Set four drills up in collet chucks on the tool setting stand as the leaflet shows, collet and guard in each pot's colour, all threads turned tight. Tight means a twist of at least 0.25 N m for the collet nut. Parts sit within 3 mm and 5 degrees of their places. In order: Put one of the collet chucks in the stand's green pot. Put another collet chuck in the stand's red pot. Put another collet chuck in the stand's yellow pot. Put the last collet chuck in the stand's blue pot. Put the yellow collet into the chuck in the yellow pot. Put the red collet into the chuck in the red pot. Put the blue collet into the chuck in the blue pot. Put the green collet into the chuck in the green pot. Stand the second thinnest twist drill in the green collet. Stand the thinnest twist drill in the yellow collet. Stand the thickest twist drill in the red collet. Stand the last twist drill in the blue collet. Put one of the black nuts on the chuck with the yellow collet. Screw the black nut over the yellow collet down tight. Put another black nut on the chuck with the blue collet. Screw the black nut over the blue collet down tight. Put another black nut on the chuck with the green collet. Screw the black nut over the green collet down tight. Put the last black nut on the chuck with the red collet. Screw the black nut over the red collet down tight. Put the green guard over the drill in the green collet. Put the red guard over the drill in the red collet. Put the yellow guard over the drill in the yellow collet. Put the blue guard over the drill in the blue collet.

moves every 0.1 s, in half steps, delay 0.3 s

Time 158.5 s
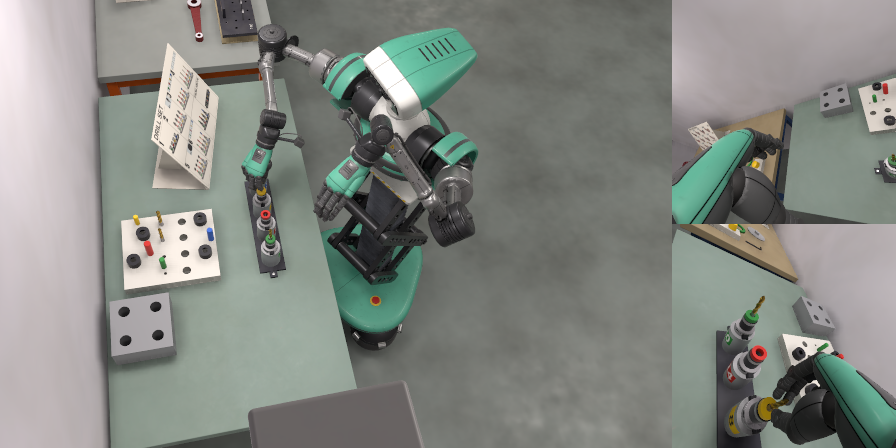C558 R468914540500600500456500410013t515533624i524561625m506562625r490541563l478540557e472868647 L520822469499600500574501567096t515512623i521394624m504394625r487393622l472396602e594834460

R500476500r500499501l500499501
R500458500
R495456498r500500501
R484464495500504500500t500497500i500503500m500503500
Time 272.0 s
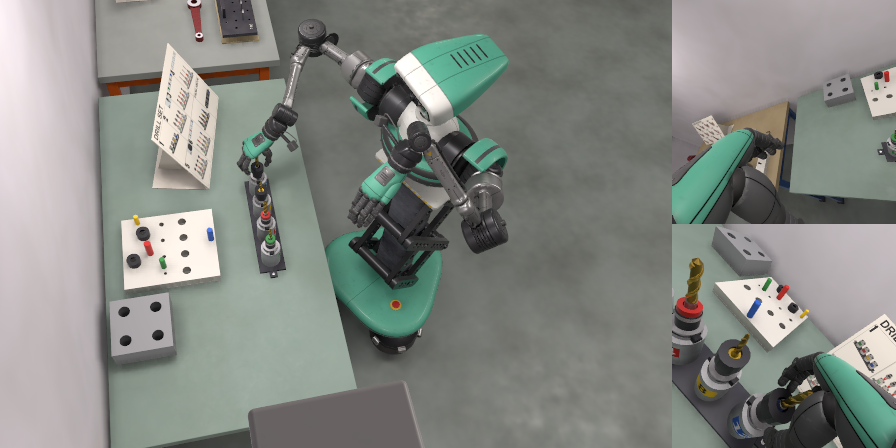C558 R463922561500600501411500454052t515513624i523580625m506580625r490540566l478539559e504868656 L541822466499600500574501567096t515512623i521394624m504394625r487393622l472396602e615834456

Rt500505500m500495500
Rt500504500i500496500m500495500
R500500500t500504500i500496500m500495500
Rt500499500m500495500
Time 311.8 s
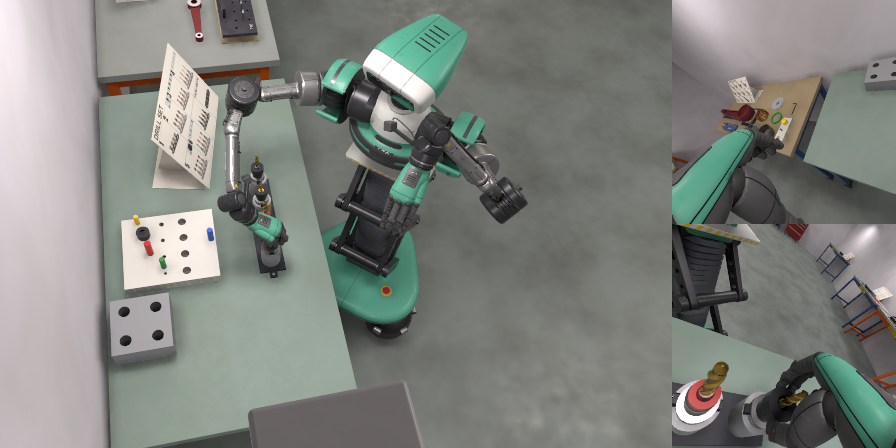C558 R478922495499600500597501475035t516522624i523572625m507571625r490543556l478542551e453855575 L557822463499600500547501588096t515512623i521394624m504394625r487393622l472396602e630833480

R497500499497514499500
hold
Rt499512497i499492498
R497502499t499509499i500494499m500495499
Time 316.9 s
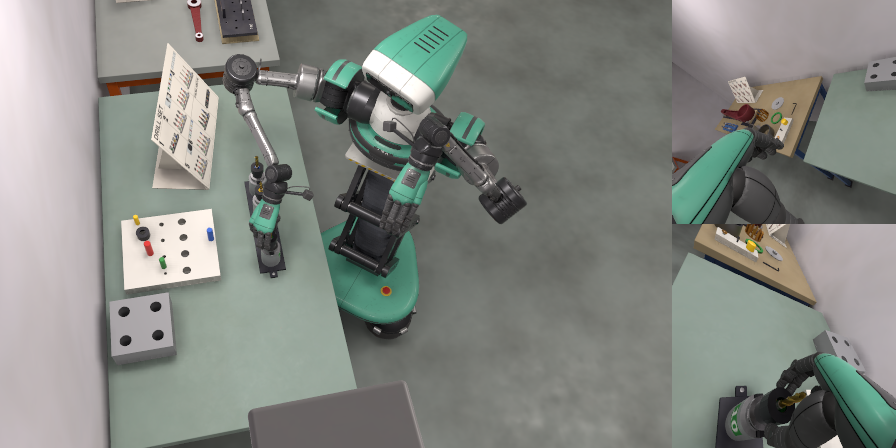C558 R477921495500600499465499406041t515518625i524574626m507574626r490540566l479539560e450851594 L556822463499600500547501588096t515512623i521394624m504394625r487393622l472396602e629834480

Rt500510499i500496499m500498499r500501499l500500498
Rt500512498i499495499m500497498r500500497
R501500502500504500500l501500497
R500500500502528499500t501511498i499494499m499495498r500500497
R500502500502556499500r500500497l501501497
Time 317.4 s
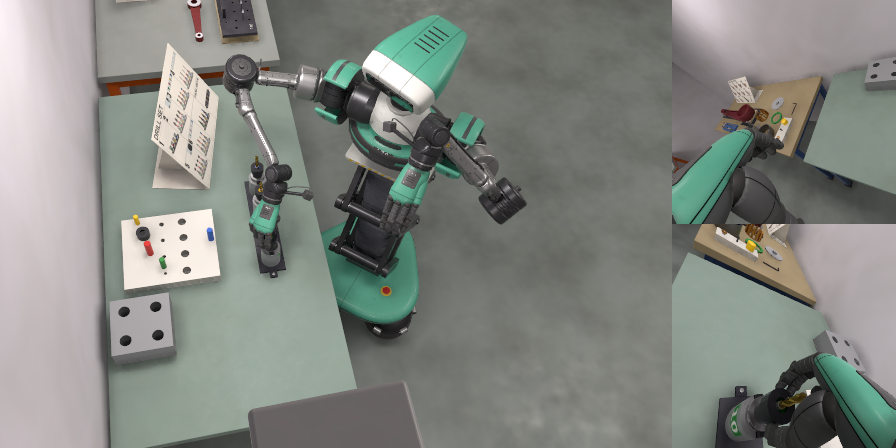C558 R477922495500600499465499406037t515518625i524571625m507569625r490540566l479539560e450851594 L556822463499600500547501588096t515512623i521394624m504394625r487393622l472396602e629834480

R502502499500582500500r500500497
R502500499501600502500e522480405
R502500499501608502500t502512498i499493499m500494499r500501497l500500498
R502500499501610502500t503514498l500500498
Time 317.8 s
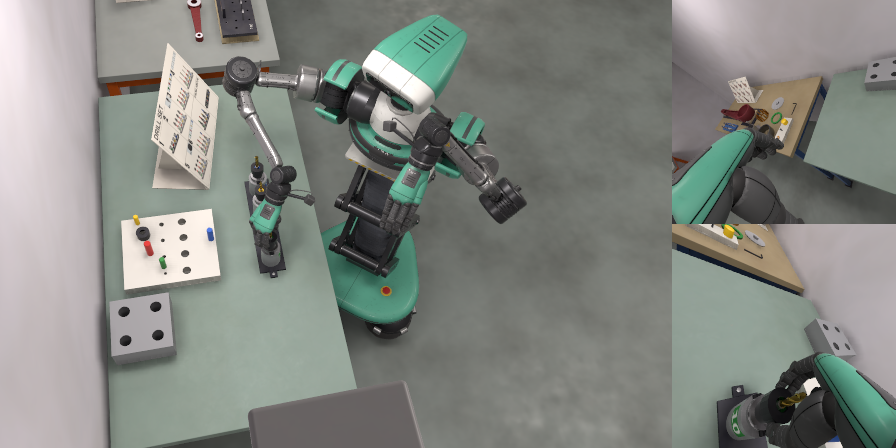C558 R477922496501600500446500416036t514520624i524571625m506569625r490540562l479539556e451850589 L556822463499600500547501588096t515512623i521394624m504394625r487393622l472396602e629834480

R501500497500610500500r500501497l500500498e541504406
R501500497500610500500l500501498
R501502497502610499500t505515497m500494498r500501498e544502427
R501502497502610499500e548490434
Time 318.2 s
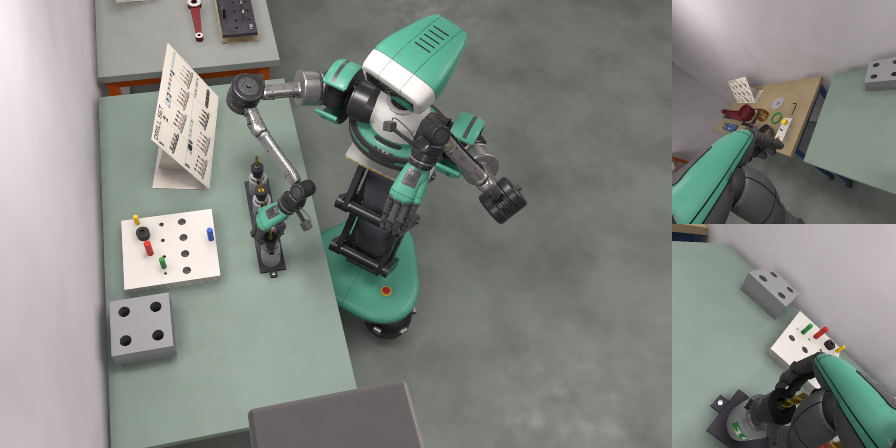C558 R478922496500600499402500478035t513519624i524570626m506569625r490541559l479540553e456848569 L557822463499600500547501588096t515512623i521394624m504394625r487393622l472396602e629833480

R500500496501610502500e541498447
R500500496500610500500i499493498r499501499l500501499
R498502497499610498500
R495502496499610498500
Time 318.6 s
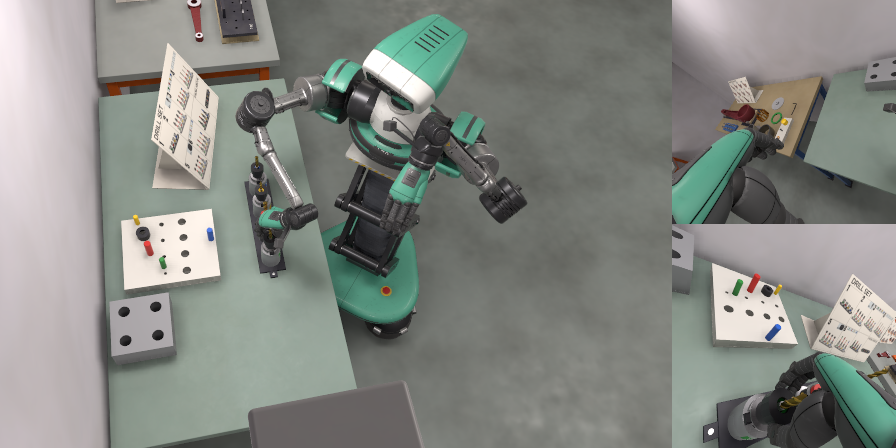C558 R478922496500600500418500557035t513520624i524570626m506569625r490541557l478541552e466848554 L557822463499600500547501588096t515512623i521394624m504394625r487393622l472396602e630833480

R495502496500610500500
R495502496498610501500
R495502496497612499500t505513498i499491498m500492498r500501500
R494502497497612499500
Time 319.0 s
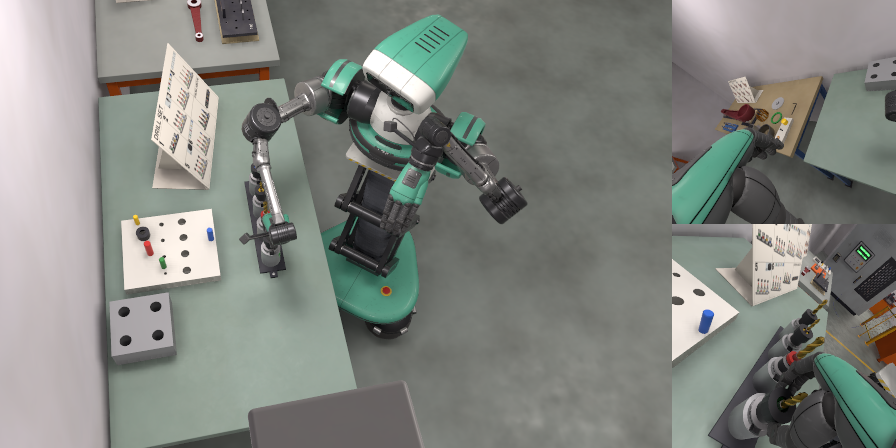C558 R478922496500600500486500599035t513520624i524571625m506570625r490542556l478542551e469853548 L557822463499600500547501588096t515512623i521394624m504394625r487393622l472396602e630833480

R493502499497610499500
R493502499497610499500
R493502499497612499500e453496584
R491502500497612499500
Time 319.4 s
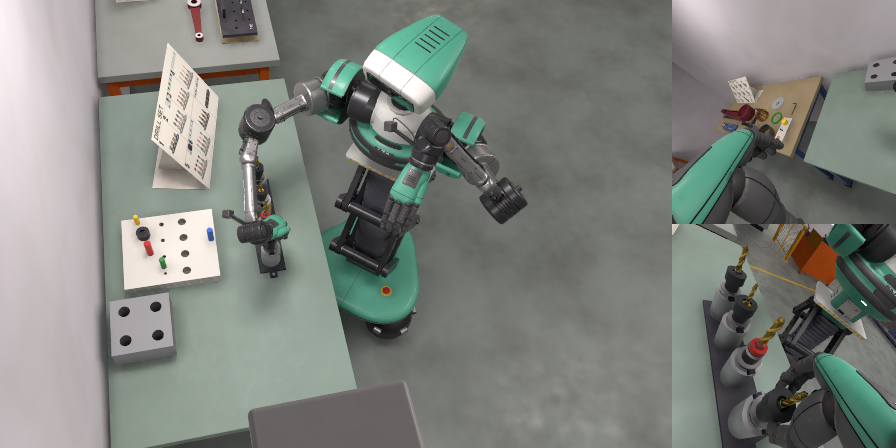C558 R479922495499600501563500577035t514521624i524571625m506570625r490543556l478542551e464858553 L557822463499600500547501588096t515512623i521394624m504394625r487393622l472396602e630833480

R492502502497612499500
R492502502497608499500
R492500502497592499500e482486582
R495500503497572499500e491484562 Le503498501
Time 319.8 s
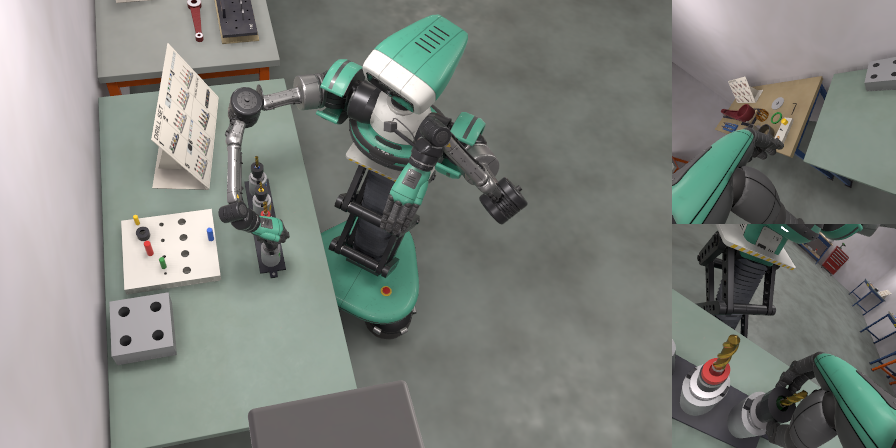C558 R478922495499600501600501506035t515521624i524571626m506569626r490543556l478542551e454857570 L557822463499600500547501588096t515512623i521394624m504394625r487393622l472396602e630833480

R497500502497542499500
hold
hold
Rt501512498
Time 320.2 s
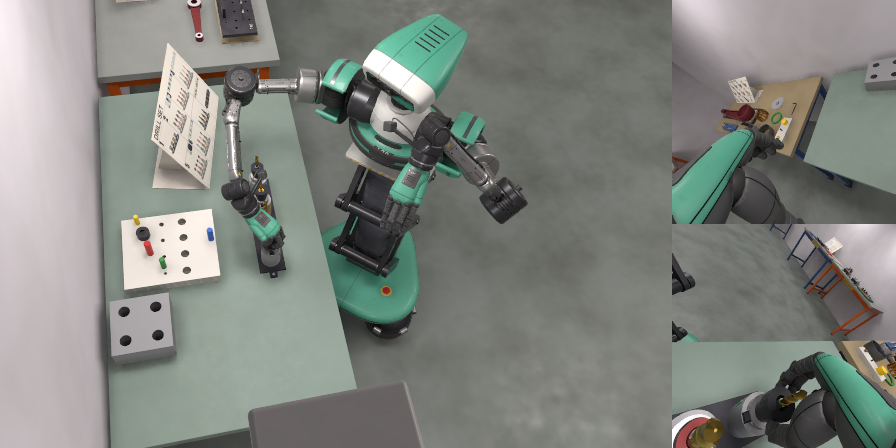C558 R478922495500600500581500442035t516521624i524571625m506569626r490543556l478542551e450854587 L557822463499600500547501588096t515512623i521394624m504394625r487393622l472396602e630833480

Rt500509498i499493498m500495498
Rt500503500i500498500m500498500
Rt500499500i500501500m500501500
Rt500499500i500501500m500501500
Rt500498500i500502500m500502500
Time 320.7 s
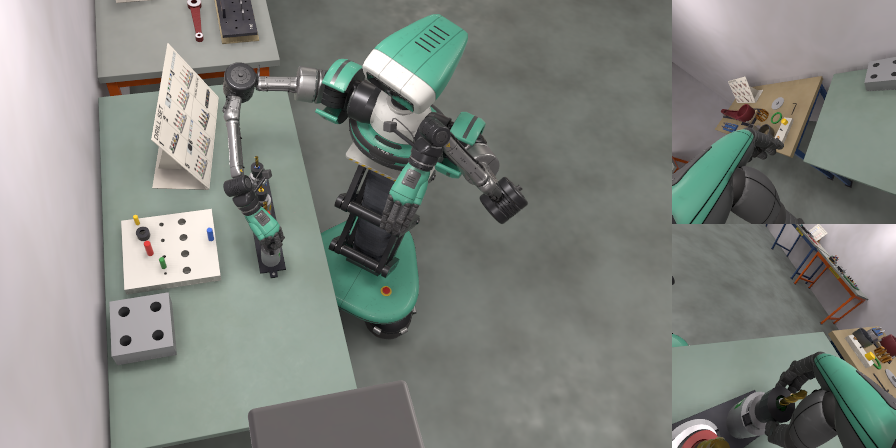C558 R478922495500600499577499437036t516520624i524572625m506569626r490543556l478542551e450854589 L557822463499600500547501588096t515512623i521394624m504394625r487393622l472396602e630833480

Rt500498500i500502500m500502500
Rt500495500i500505500m500507500r500499501l500499501
Rt500495500i500506500m500509500r500499502
Rt499497500r500498506l501498505
Rr500499504l501499504
R500500500500496500500m501500499l501498504
R500500500501474502500r500498503l500499504
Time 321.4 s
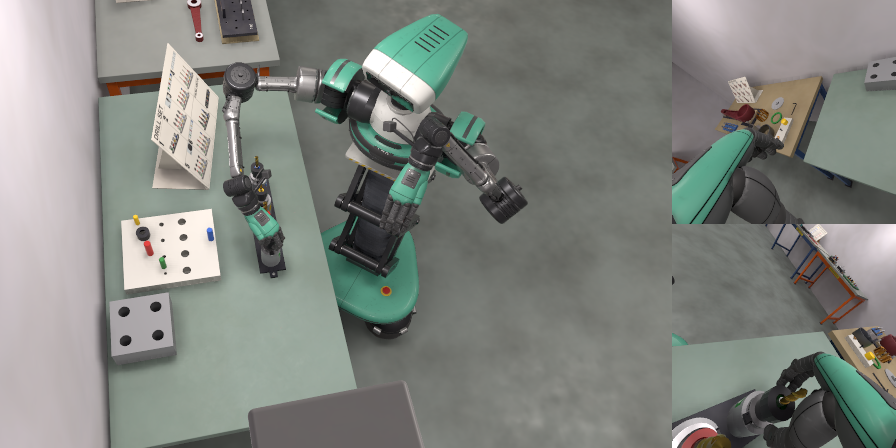C558 R477922495500600499577499437048t516515624i524578626m506577626r490542557l478541551e450854589 L556822463499600500547501588096t515512623i521394624m504394625r487393622l472396602e630833480

R500500500501446502500i499500500r500498503l500500504
R502500499502418499500r500499503
R502500499502400499500r500500502
R502500499500392500500
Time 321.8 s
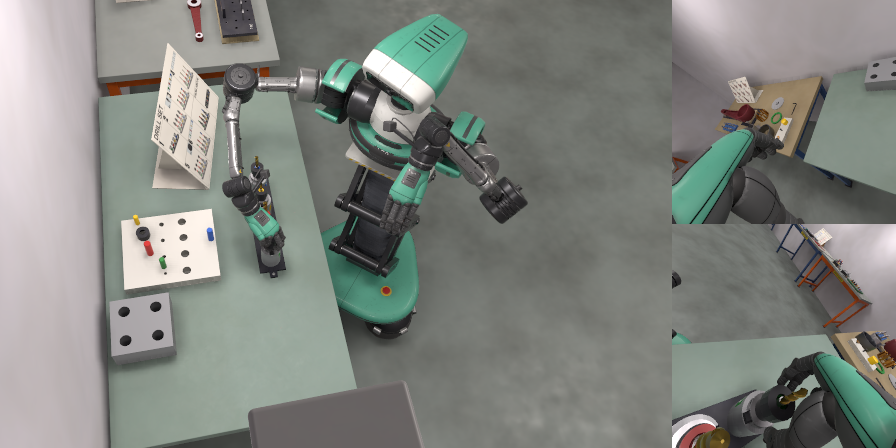C558 R477922495500600499582500443051t515514624i524580626m506580625r490540562l478539556e450855587 L557822463499600500547501588096t515512623i521394624m504394625r487393622l472396602e630833480

R502500499501390502500r500501501
R503500501503390501500r500501501e546502407
R503498501503390501500
R503498501501390502500
